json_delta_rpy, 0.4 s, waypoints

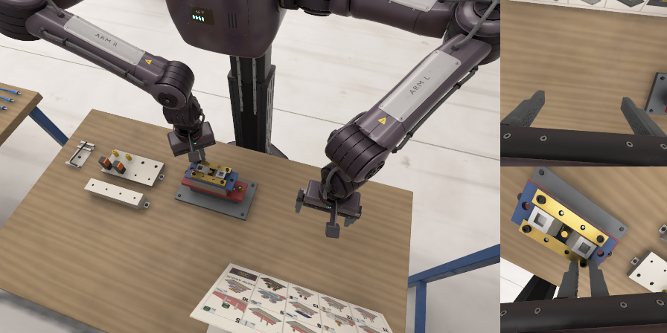R 352 -6 150, 0 -1 -100, 62 -78 1, 15. L 423 362 172, 0 0 -100, 1 -100 0, 110. Base. Camera 709 287 857, -46 -18 -87, -31 95 -3

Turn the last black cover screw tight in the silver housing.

{"right": {"position": {"x": 1.8, "y": -1.5, "z": -0.5}, "rotation": {"roll": 0.0, "pitch": 0.1, "yaw": 15.6}, "grip": 0.00}, "left": {"position": {"x": 0.2, "y": -0.1, "z": 0.0}, "rotation": {"roll": 0.1, "pitch": 0.0, "yaw": 0.6}}, "base": {"forward": 0.1, "left": -0.2, "turn_left": 0.1}}
